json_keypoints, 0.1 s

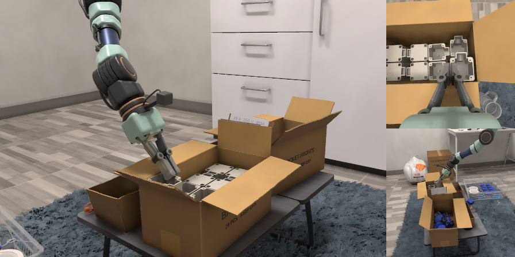R 448 -198 405, 61 3 -79, 5 -100 0, 1. Base. Camera 964 -716 696, -63 73 -27, 76 65 -3
{"arm": {"points": [374.7, -202.5, 500.3, 447.4, -187.7, 405.4, 448.5, -209.0, 405.4]}, "base": [0.0, 0.0, 0.000]}

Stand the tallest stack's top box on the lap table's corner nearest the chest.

{"arm": {"points": [374.7, -202.5, 518.3, 447.4, -188.2, 423.4, 448.5, -208.5, 423.4]}}
